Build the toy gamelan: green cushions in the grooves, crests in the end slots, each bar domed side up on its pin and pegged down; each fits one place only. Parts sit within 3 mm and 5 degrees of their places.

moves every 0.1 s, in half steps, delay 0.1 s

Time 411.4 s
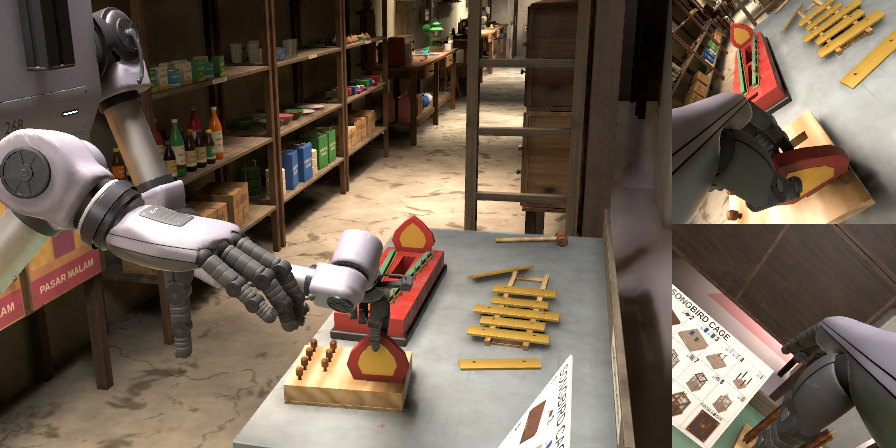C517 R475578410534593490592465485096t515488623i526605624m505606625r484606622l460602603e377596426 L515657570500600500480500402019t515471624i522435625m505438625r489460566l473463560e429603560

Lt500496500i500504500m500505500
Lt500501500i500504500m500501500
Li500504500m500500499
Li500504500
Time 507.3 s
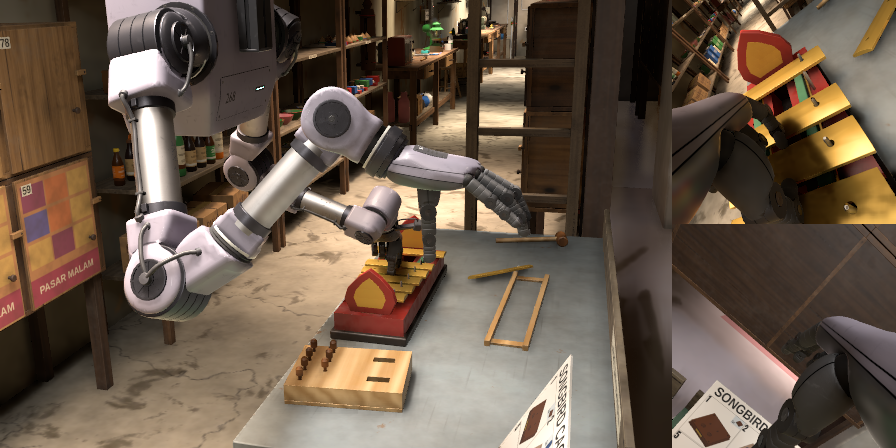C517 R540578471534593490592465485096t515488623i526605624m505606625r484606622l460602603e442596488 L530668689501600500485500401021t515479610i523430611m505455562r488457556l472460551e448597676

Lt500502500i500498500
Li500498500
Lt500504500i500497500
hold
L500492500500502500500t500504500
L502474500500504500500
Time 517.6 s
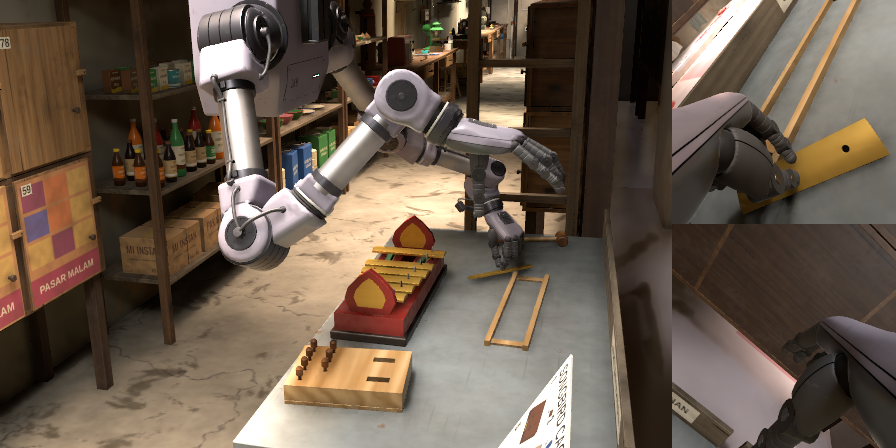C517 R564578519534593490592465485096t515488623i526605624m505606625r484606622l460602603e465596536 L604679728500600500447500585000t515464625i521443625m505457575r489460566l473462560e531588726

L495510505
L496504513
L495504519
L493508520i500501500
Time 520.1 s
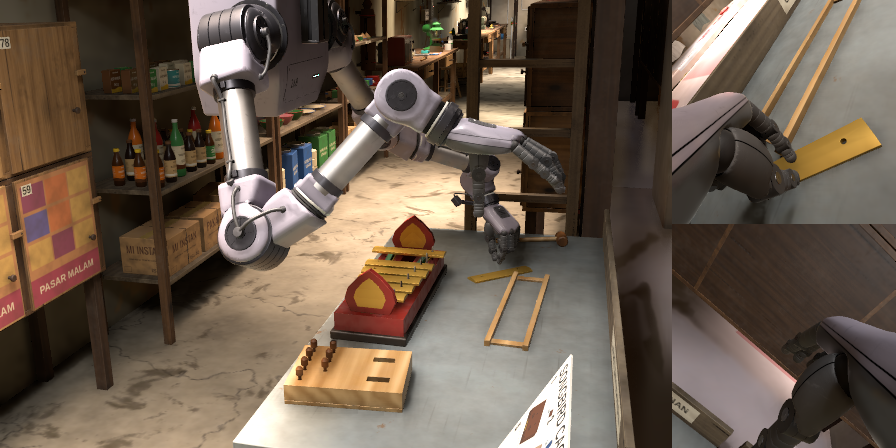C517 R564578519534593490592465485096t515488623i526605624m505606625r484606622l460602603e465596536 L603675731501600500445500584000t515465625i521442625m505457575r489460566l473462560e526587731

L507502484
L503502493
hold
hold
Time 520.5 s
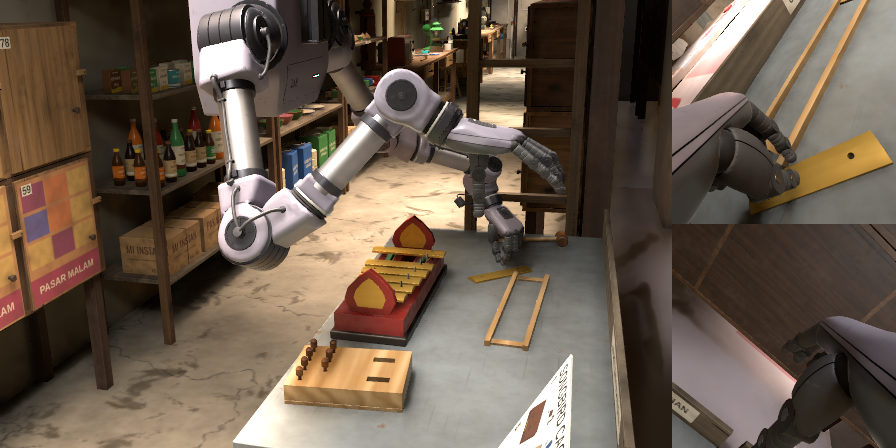C517 R564578519534593490592465485096t515488623i526605624m505606625r484606622l460602603e465596536 L604676728501600499444501583000t515465625i521442625m505457575r489460566l473462560e526588730

L500508500502502500500
L500516500
L500522500
L500524502
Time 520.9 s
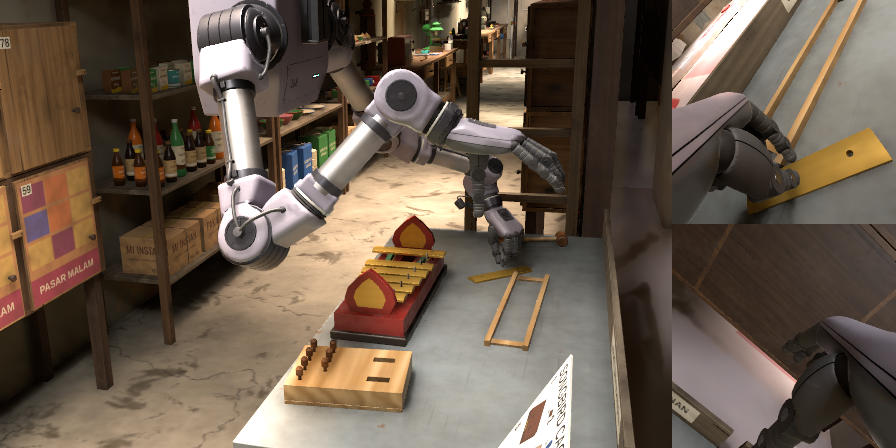C517 R564578519534593490592465485096t515488623i526605624m505606625r484606622l460602603e465596536 L604678728501600500445500583000t515465625i521442625m505457575r489460566l473462560e528588728

L500522500500502502500
L500516498
L500508500500500500500
hold
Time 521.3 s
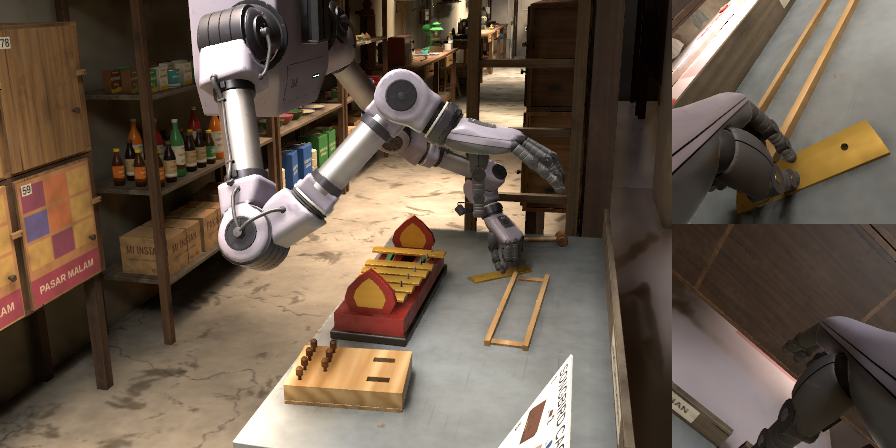C517 R564578519534593490592464485096t515488623i526605624m505606625r484606622l460602603e465596536 L604682728500600500446500584000t515465625i521442625m505457575r489460566l473462560e533587724

L498504500
Lt500501500
hold
hold
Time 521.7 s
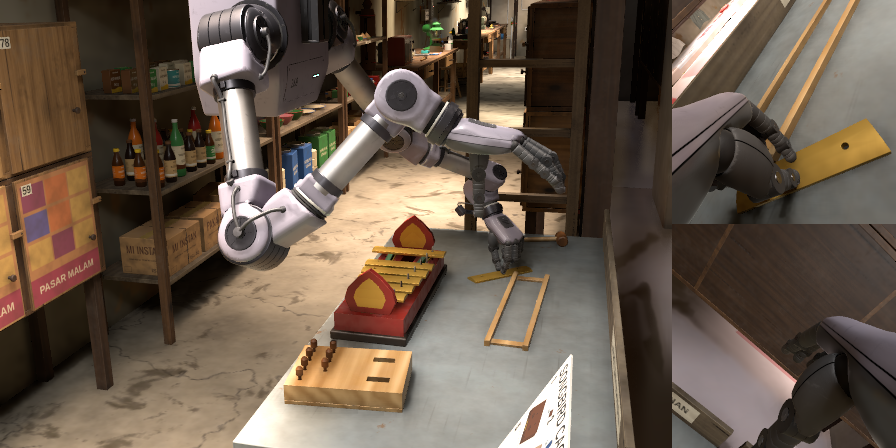C517 R564578519534593490592464485096t515488623i526605624m505606625r484606622l460602603e465596536 L605682729500600500445500584000t515464624i521442625m505457575r489460566l473462560e533587724

L498506500
L498508500
L495510507t499501500
L490510512
L487510519t498501500
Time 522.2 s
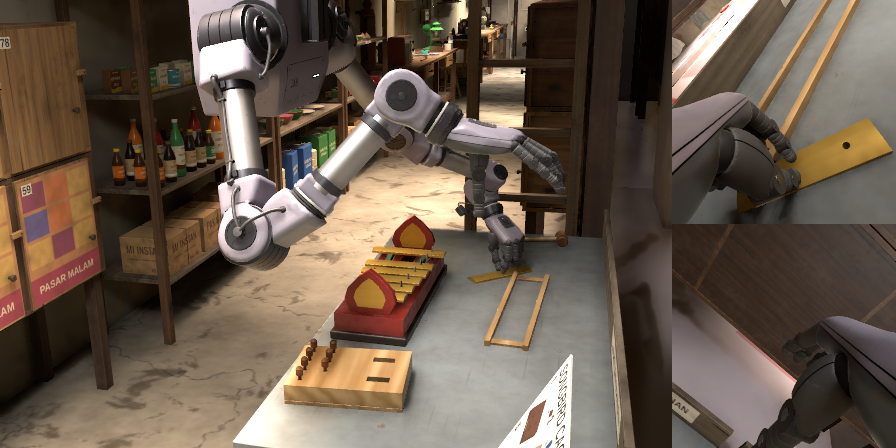C517 R564578519534593490592464485096t515488623i526605624m505606625r484606622l460602603e465596536 L605682729500600500445500584000t516464624i521442625m505457575r489460566l473462560e535586724

L484508523t499500500
Lt500494499i499508498m500500498r500500499l500500499
Lt502489497i499515495m500500497r500500497l500500497
Lt502487496i499517494m500500497
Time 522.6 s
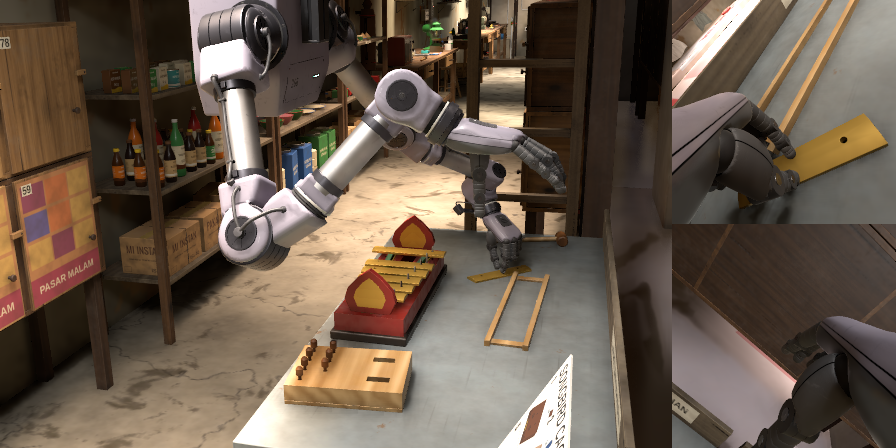C517 R564578519534593490592464485096t515488623i526605624m505606625r484606622l460602603e465596536 L604682731501600499445501584000t515463624i522439626m505456574r489460565l473462560e535586725

Lt500504501i500501500m500500501r500500501l500500501
Lt499509502l500500502
L494502501t500507502i501494502
L494496501i501494503r500500501
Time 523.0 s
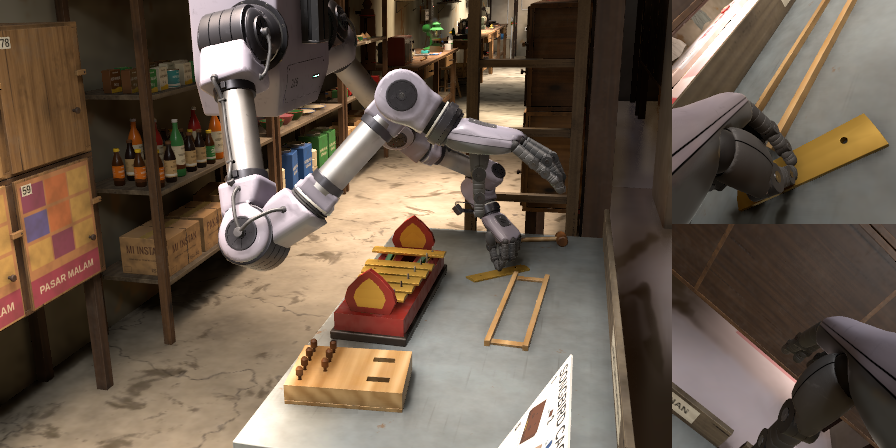C517 R564578519534593490592464485096t515488623i526605624m505606625r484606622l460602603e465596536 L604682732500600500445501584000t515463624i521447624m505457574r489460565l473462559e534586725

L496488499i500494502
L498480498i500496502
L500478500i500500499
L500480500i500502499
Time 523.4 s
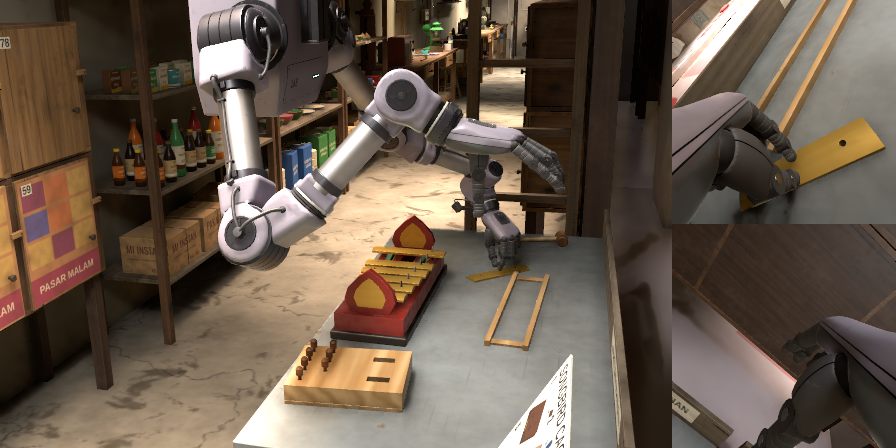C517 R564578519534593490592465485096t515488623i526605624m505606625r484606622l460602603e465596536 L603679732500600500445500584001t515465624i522440627m505456574r489460566l473462560e528587729

hold
L500496500
hold
hold
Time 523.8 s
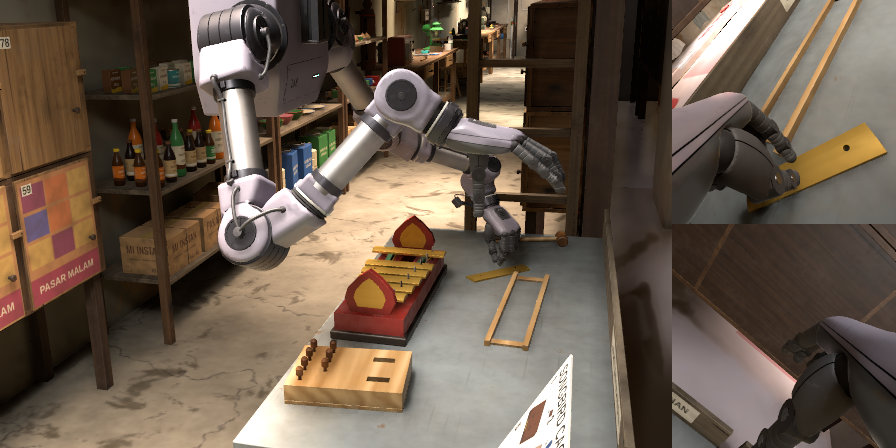C517 R564578519534593490592465485096t515488623i526605624m505606625r484606622l460602603e465596536 L603677732500600500445500584000t515465624i521442625m505456574r489460566l473462560e527587730

hold
Lt500505501i501493502
Lt499519503i502478504
Lt500535501i504463501
Lt500540498i504462497
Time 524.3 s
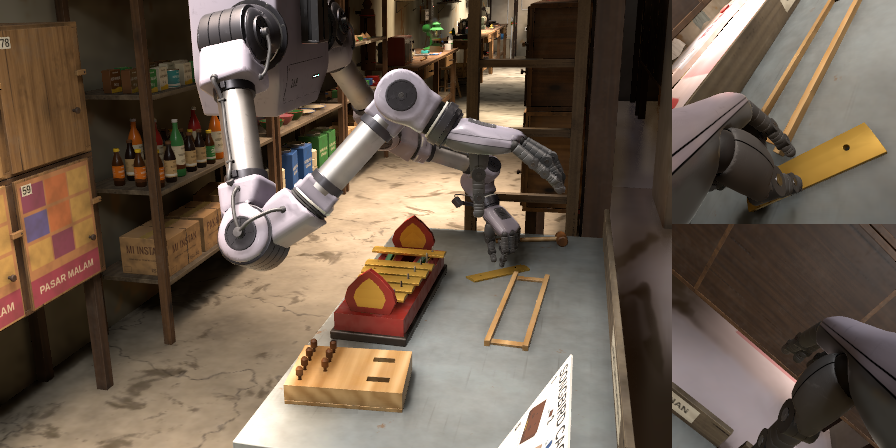C517 R564578519534593490592465485096t515488623i526605624m505606625r484606622l460602603e465596536 L603677732500600500445500584027t514482627i523421629m505456574r489460566l473462560e527587730

Lt501531496i503474496
hold
hold
hold
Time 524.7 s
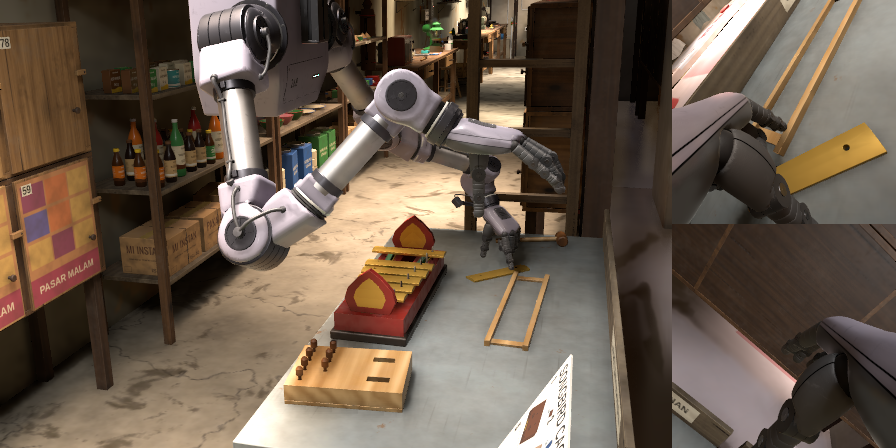C517 R564578519534593490592465485096t515488623i526605624m505606625r484606622l460602603e465596536 L603677732500600500445500584070t515512623i526397625m505456574r489460566l473462560e527587730

L493494495t500499500i500502500
L484490489t500495501i500505500
L474494482500498500500t499492501i499507500
L476500478t499490501i499507499
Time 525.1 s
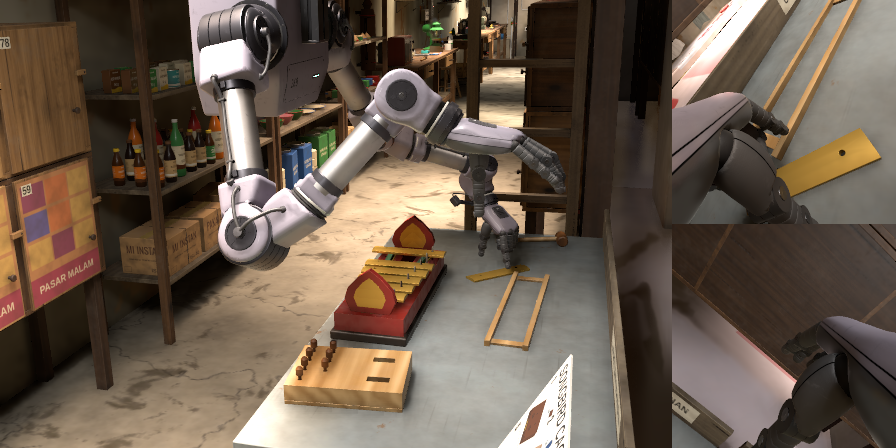C517 R564578519534593490592465485096t515488623i526605624m505606625r484606622l460602603e465596536 L600675730500600500445500583062t515508624i525404627m505456574r489460566l473462560e521588733

L483502485t500489500
Lt500489496i499505497
Lt501489490i500507493
Lt500489486i499509489
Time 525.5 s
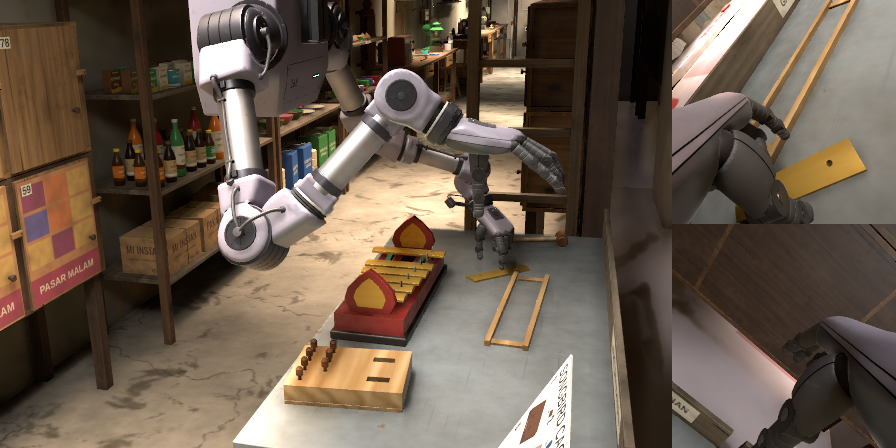C517 R564578519534593490592465485096t515488623i526605624m505606625r484606622l460602603e465596536 L598676728500600500444500583043t515493621i524413623m505456574r489460566l473462560e518589734

Lt500490487i499510486
Lt500496493i500504493
Lt500497497i500504495 B505506500
Lt500498500i500502500 B513516500
